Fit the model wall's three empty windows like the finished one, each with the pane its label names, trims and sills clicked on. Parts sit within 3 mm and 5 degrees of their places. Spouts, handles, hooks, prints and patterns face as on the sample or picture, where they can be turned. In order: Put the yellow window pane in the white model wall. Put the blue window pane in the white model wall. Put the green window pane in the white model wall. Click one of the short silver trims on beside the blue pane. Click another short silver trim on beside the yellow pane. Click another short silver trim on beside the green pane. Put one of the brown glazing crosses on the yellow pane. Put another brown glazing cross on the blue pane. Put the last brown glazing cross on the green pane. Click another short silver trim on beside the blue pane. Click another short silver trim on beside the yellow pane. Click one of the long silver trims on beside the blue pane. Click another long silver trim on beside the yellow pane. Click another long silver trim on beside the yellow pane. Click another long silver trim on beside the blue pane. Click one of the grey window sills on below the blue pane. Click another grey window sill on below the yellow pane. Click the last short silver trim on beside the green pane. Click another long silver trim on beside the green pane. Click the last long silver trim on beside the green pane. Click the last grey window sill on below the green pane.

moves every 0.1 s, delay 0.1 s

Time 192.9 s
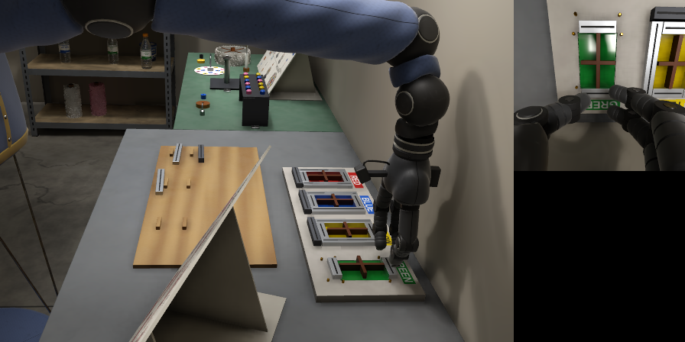C526 R562623437500600502497498600021t500478677i515521678m485521678e454518414

R461499526500483500500t500508498i500494499m500494499e487487479
R458498529500483500500t500503500i500497500m500497500e487486481
R456498531500483500500t500501500i500499500m500499500e488489482
R456498531501483500500t500505499i500496499m500496499e489491484
R456499531501483501500t500501500i500499500m500499500
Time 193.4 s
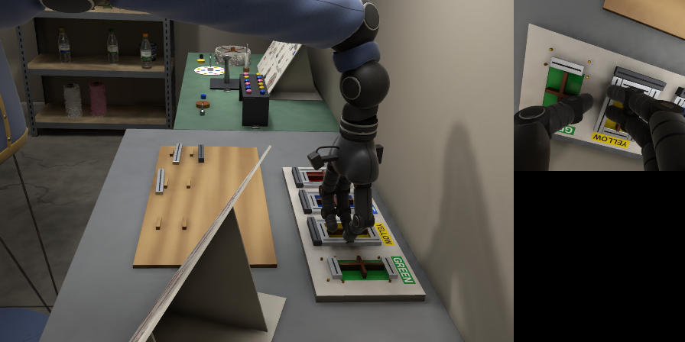C526 R541622451501600501466499594016t500481676i515519678m485519678e445509402

R456499530500483501500t500506498i500495499m500495499
R456499531500483500500t500499500i500500501m500501500
R457499531500483500500t500505499i500496499m500496499e495493496
R456498531500483501500t500499501i500501500m500500501e496492499
R456498531500483501500t500504499i500496499m500496499e497493501
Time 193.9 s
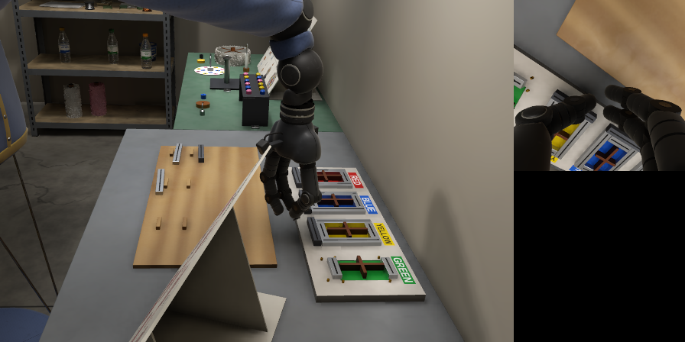C526 R518622467501600501438500578009t500485675i515516677m485516677e440503396

R456499531500483501500t500495502i500502501m500502501e498494502
R456499531501482501500e499495503
R457499531501483501500e500495505
R456499531500483501500
R456498531500483501500
